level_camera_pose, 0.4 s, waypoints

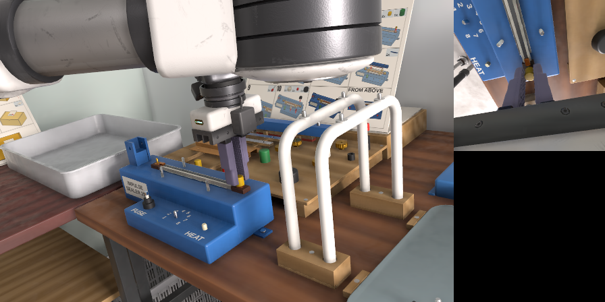R -24 264 626, 0 100 0, 72 0 69, 14. Base. Camera 328, -5 33 94, 99 15 0
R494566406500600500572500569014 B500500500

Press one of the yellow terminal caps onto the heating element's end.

R494569406500600500572500569000
